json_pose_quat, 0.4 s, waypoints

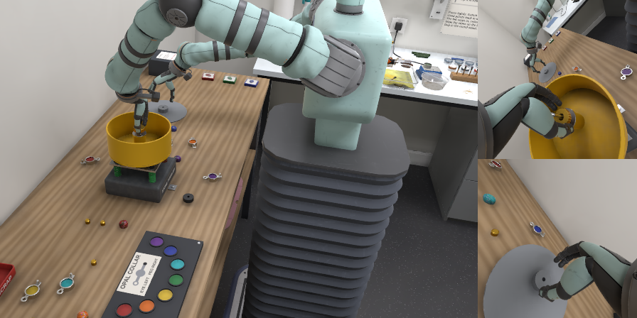R 572 -330 56, 0 0 -100, 98 18 0, 50, tips 13 8 105, 18 71 106, 3 70 105. L 495 90 192, -2 11 -99, -12 99 12, 37, tips 13 -14 105, 18 -64 105, 3 -65 105. Base. Camera 99 1081 822, 10 -82 -57, -98 -17 7
{"right": {"position": [0.572, -0.330, 0.056], "rotation": [0.002, 0.641, 0.768, 0.001], "gripper": 0.050, "thumb": [0.013, 0.008, 0.105], "index": [0.018, 0.071, 0.106], "middle": [0.003, 0.070, 0.105]}, "left": {"position": [0.495, 0.090, 0.192], "rotation": [0.004, 0.060, -0.997, -0.058], "gripper": 0.037, "thumb": [0.013, -0.014, 0.105], "index": [0.018, -0.064, 0.105], "middle": [0.003, -0.065, 0.105]}, "base": [0.000, 0.000, 0.000]}

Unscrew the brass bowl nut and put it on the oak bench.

{"right": {"position": [0.573, -0.329, 0.056], "index": [0.018, 0.071, 0.105]}, "left": {"position": [0.496, 0.095, 0.191], "rotation": [-0.022, -0.388, -0.920, -0.056]}}
